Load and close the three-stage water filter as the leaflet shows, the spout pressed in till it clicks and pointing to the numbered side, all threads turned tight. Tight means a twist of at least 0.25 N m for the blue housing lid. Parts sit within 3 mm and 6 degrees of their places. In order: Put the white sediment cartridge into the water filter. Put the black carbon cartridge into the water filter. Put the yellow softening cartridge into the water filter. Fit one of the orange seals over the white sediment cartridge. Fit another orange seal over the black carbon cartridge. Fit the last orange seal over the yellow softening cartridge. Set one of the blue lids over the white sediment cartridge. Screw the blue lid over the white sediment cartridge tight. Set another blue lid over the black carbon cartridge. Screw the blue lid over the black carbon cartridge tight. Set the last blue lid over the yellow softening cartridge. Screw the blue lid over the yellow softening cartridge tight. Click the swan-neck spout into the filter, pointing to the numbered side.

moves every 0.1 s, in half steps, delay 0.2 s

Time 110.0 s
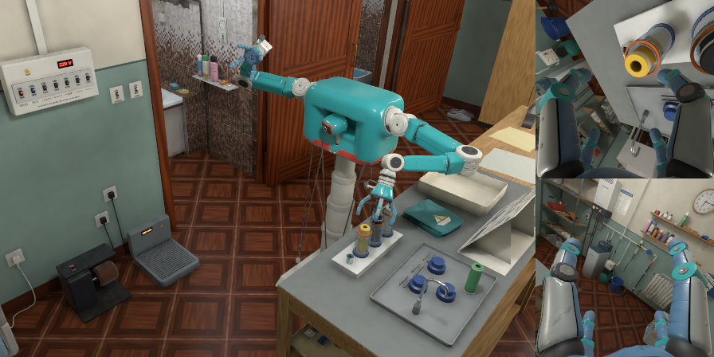C531 R482635713465506407412533535126t500427623i572500623m500572623r428500623e481683810 L603738575471584454515552584103t500558623i560500624m500441624r441500623e691694608

L563522489530438519500t500494500i489500500m500511500r511500500e531494525
L563520489529436517500t500493500i490500500m500504500r504500500e531500525
L563520489527436518500t500492500i496500500m500504500r505500500
L563522487527436516500t500492500i496500500
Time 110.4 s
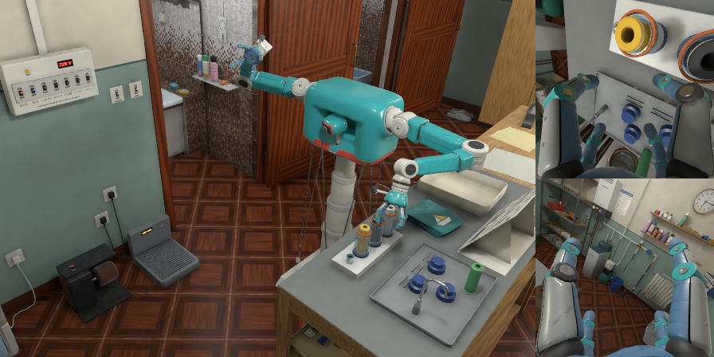C531 R481635713465506407412533535126t500427623i572500623m500572623r428500623e481683810 L615743572476589461472532590086t500552623i549500624m500453624r453500623e699692614

L563522487526434512500t500497500i489500498m500512498r512500498
L561520490525432510500t500498500i498500500m500502500r501500500
L561520490525432510500t500498500i501500500m500499500
L563522489523432508500
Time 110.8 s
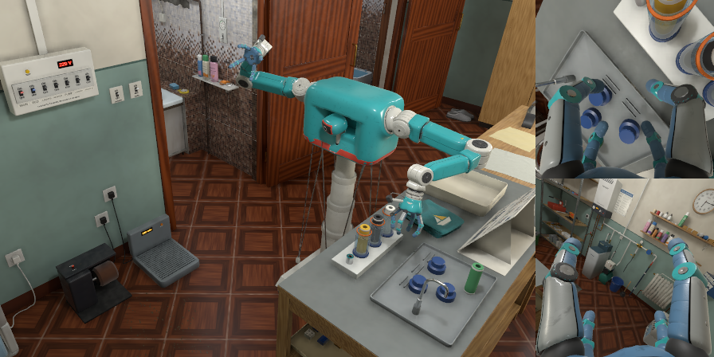C531 R482635713465506407412533535126t500427623i572500623m500572623r428500623e481683810 L631749570482594471424505565069t500543623i540500623m500460623r461500623e705694619

L563522489522432505500r498500500
L561522488521432503500
L561520488519432503500
L561520488517430502500
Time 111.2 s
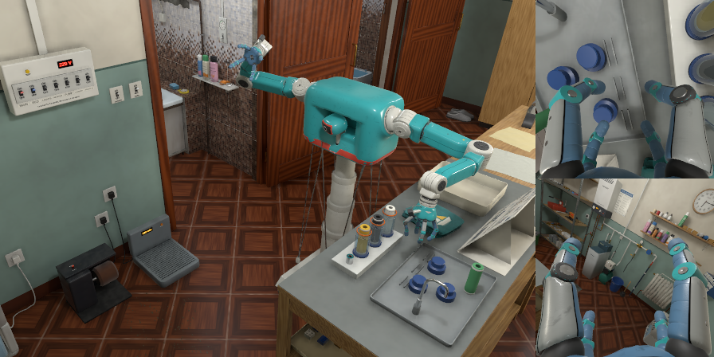C531 R482635713465506407412533535126t500427623i572500623m500572623r428500623e481683810 L645754568488597481402491518068t500541623i540500623m500460623r460500623e708697623

L561522490516430498500e504516507
L560528490516430498500
L553536490515430496500
L542544493513438494500
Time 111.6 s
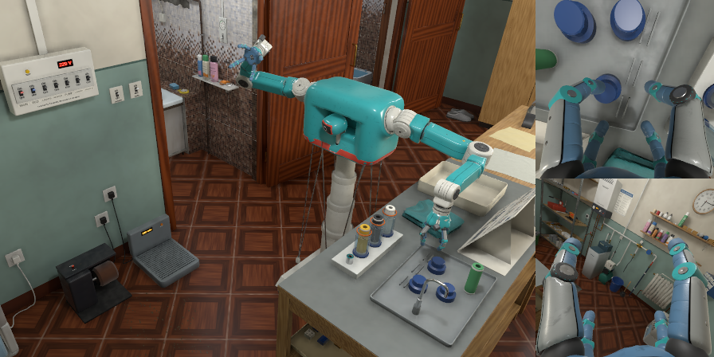C531 R482635713465506407412533535126t500427623i572500623m500572623r428500623e481683810 L658759565494599490407491465068t500541623i541500623m500460623r459500623e709700625

L524550496509450496500
L512540497505468497500
L504518499
L500502500500498500500
